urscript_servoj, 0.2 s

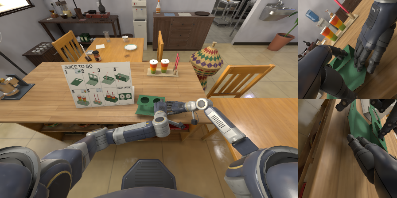R joints 69 47 -92 89 78 -57 -65, 469 -183 -20, 18 2 -98, 29 96 7, 30, tips 56 104 75, 26 143 97, 4 154 101, -18 145 97, -40 123 85. L joints 2 34 -78 97 -20 -87 62, 447 -77 53, 34 8 -94, -92 22 -32, 96, tips 15 12 123, 24 -106 124, 6 -107 126, -10 -40 66, -21 -39 59. Torso joints 563. Base. Head 0 52. Camera 106 -1 618, 62 0 -79, 0 -100 0
servoj([1.2116, 0.8131, -1.6095, 1.5465, 1.3614, -0.9995, -1.1379]) # right
rq_move(176) # right
set_thumb([0.056, 0.104, 0.075]) # right
set_index([0.026, 0.143, 0.097]) # right
set_middle([0.004, 0.154, 0.101]) # right
set_ring([-0.018, 0.145, 0.097]) # right
set_little([-0.040, 0.123, 0.085]) # right
servoj([0.0332, 0.5981, -1.3620, 1.6906, -0.3459, -1.5107, 1.0904]) # left
rq_move(0) # left
set_thumb([0.015, 0.012, 0.123]) # left
set_index([0.024, -0.106, 0.124]) # left
set_middle([0.006, -0.107, 0.126]) # left
set_ring([-0.010, -0.040, 0.066]) # left
set_little([-0.021, -0.039, 0.059]) # left
set_torso([0.563])
set_base([0.000, 0.000, 0.0000])
set_head([-0.0010, 0.9062])

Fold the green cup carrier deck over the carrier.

servoj([1.1888, 0.8268, -1.6197, 1.5407, 1.3238, -1.0049, -1.1024]) # right
rq_move(216) # right
set_index([0.027, 0.136, 0.104]) # right
set_middle([0.006, 0.147, 0.108]) # right
servoj([0.0394, 0.5903, -1.3733, 1.6850, -0.3638, -1.4972, 1.1004]) # left
set_middle([0.007, -0.107, 0.125]) # left
set_ring([-0.010, -0.040, 0.065]) # left
set_little([-0.022, -0.039, 0.059]) # left
set_base([0.000, 0.000, 0.0001])
